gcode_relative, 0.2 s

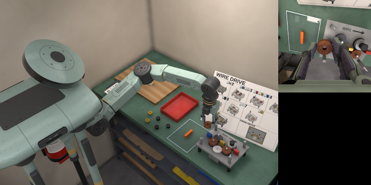R 685 -347 150, 1 0 -100, 28 -96 1, 41. Camera -169 -1031 1335, 42 62 -66, 77 -63 -10

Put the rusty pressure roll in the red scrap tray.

G91 G1 X-7.4 Y44.1 Z-1.9 A0.0 B0.0 C0.0 S32.6
